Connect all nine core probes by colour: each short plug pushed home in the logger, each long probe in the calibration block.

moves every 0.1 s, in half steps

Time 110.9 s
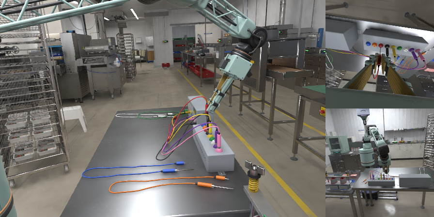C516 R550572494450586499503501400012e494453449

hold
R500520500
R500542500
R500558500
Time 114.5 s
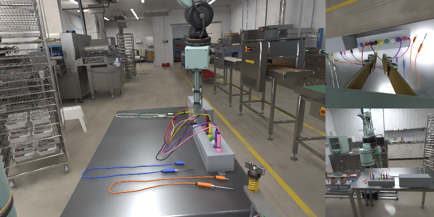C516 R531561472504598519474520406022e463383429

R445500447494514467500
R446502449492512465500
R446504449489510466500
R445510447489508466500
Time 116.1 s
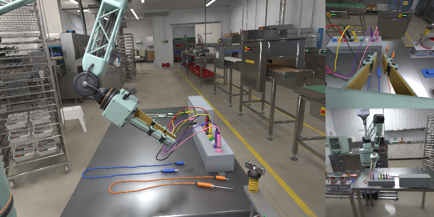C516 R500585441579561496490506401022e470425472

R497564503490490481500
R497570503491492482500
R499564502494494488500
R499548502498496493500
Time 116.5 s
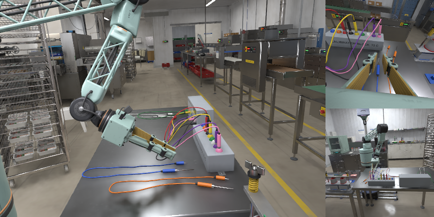C516 R500598441586551498497500400022e475453481

R498528499
hold
R500504500
hold
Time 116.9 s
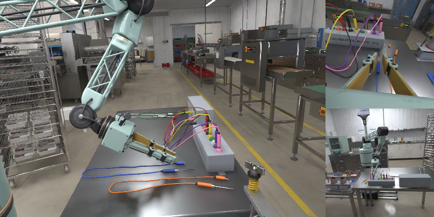C516 R499601441587550498498500400022e475459482

hold
R494508501
R487522500500498500500
R487534500498496499500
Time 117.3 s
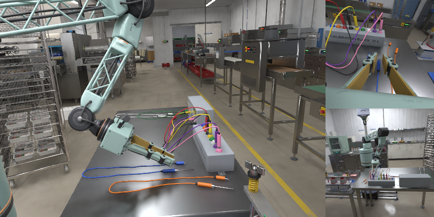C516 R498605441586550499499500400022e475462483

R491540498498496499500
R493536499
R497526500
R500512500
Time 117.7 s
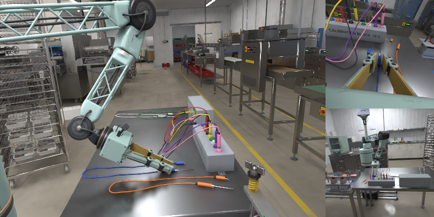C516 R497611441587549500500499400022e476473485

R500504500
hold
hold
R500500500502500501478
hold
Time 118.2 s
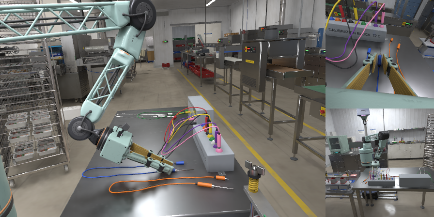C516 R497611441587550500500500400022e476473484

hold
R500500500
hold
R499486502
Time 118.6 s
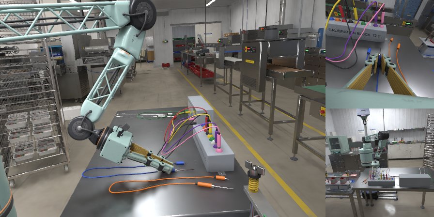C516 R497611441587550500500500400012e477473484

R497464503500500503500
R498446506502502507500
R501436508505506509500
R504434511507508513500
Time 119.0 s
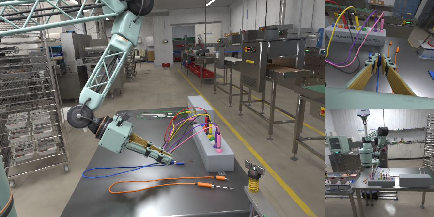C516 R496601442585553500498502400012e474456483

R506436512507508516500
R506438512509508518500
R506442512509508518500
R508442512512510517500
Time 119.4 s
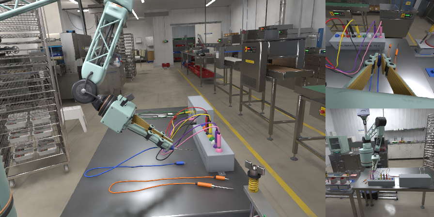C516 R498588445578562498492508401012e468426475

R510444510512510517500
R510442510512508520500
R510442510512508520500
R513440513515508520500
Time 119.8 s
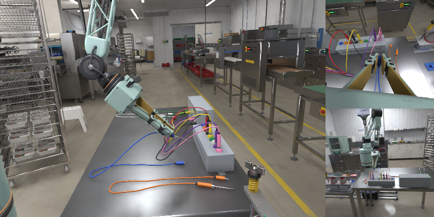C516 R499575447569572499483515403012e459399462

R517438517515506520500
R519438518514506521500
R523434526517504524500
R528432536518504525500
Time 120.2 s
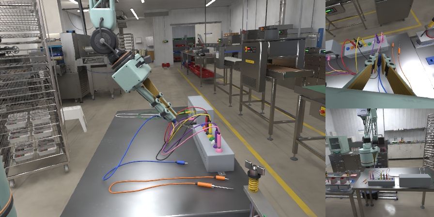C516 R503562452558581503475522406012e447375445

R536434542517500530500
R541440551518498532500
R545452555516496534500
R549462560513492534500
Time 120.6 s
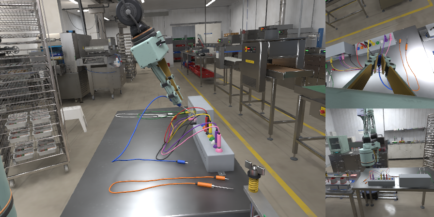C516 R511549462538592513469526409012e439363430

R553470561509490533500
R558470568506488533500
R554478570505486535500
R555490568506484533500
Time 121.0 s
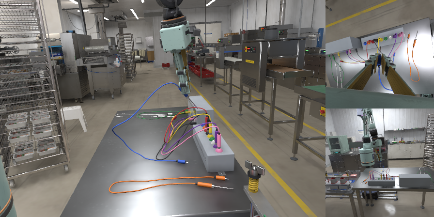C516 R522543475512598518470521407012e447368428

R554496567505484532500
R554500570503484531500
R554508567502482530500
R549516563501482527500
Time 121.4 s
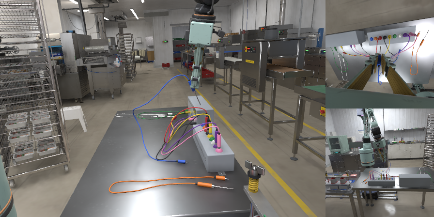C516 R533542489485597517478513403012e463385435

R546520561501482524500
R540526556498484522500
R535534549498486519500
R530538545496486517500
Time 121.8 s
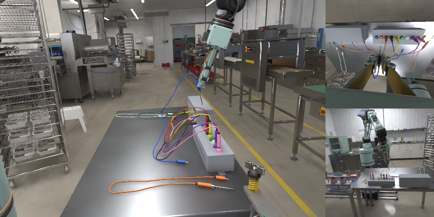C516 R542545500466594510489507401012e477410445

R525542539497488516500
R520550532497490513500
R518552528497490513500
R517556527496490512500
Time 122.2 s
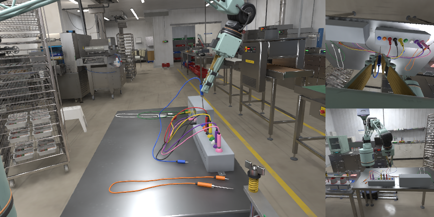C516 R547551506457590504496503400012e487435453

R515570525497490510500
R509578523496492507500
R506568518499496504500
R502548510
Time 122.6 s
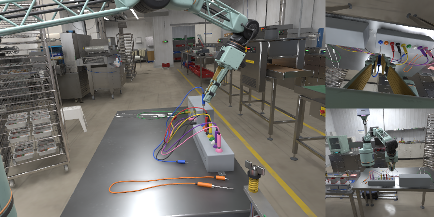C516 R550565511450587498503499400012e492461459

R500526503
hold
hold
hold
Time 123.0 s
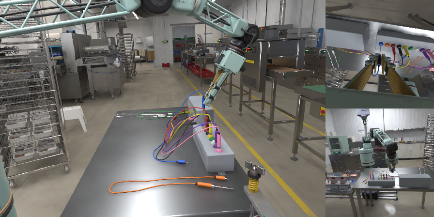C516 R550568511450587499503500400012e492462459

R500508500499500502500
R500516500
R500520500499500502500
R500516500
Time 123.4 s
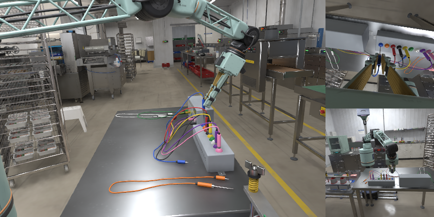C516 R550571511450586498503499400012e492466459

R502508501
hold
R500500500
hold
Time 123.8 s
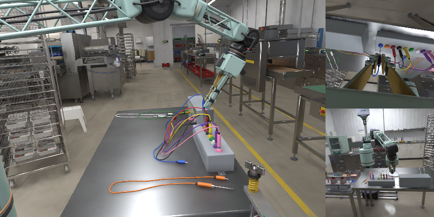C516 R550572512449586498503499400012e493467459

R500504500
R500520500
R500542500
R500556500
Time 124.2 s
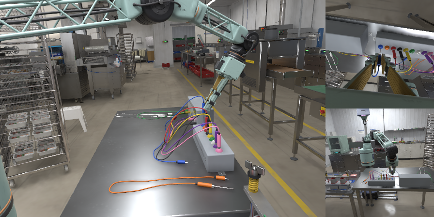C516 R550576511450586498503499400012e493470459

R500558500
R500554500
R500560500
R500546500
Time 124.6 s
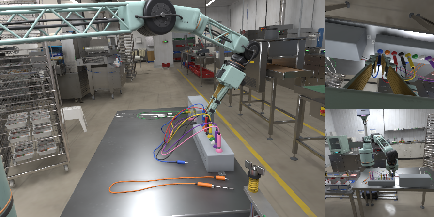C516 R550585511448586498503500400012e494480459

R500534500
R500524500
R500520500
R500512500
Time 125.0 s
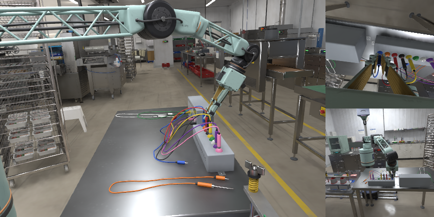C516 R550587511448586498503500400012e494482459

R500504500
R500502500
hold
hold
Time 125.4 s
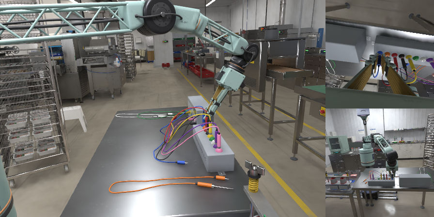C516 R550587511449586498503500400012e494478459

R500502500498500499510
hold
hold
R500500500500500500500
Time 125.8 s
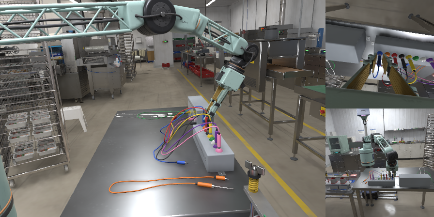C516 R550587511450586498503499400022e494478460

R502486501
R503466500
R501440496
R496420489500502497500
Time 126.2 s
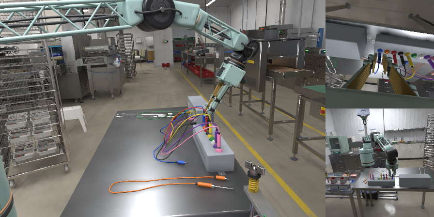C516 R550580511450586498503499400022e493472459

R491416482499504494500
R485426477498506490500
R482440475498506490500
R479446472498506490500
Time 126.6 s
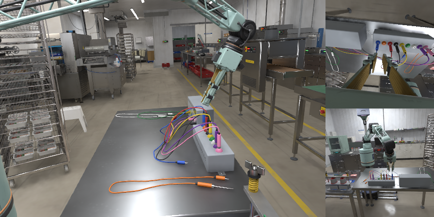C516 R547565507455589500499499400022e489444456

R475460461497506487500
R463476447497506485500
R455488438497508485500
R450500431497508485500
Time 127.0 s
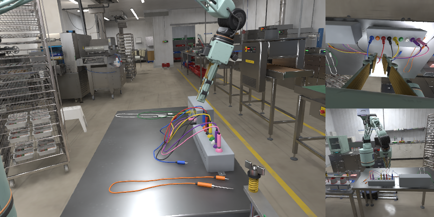C516 R539559496464593501493499400022e480418449

R447512426495510483500
R444522420495510481500
R440528418495510481500
R439536419495512481500
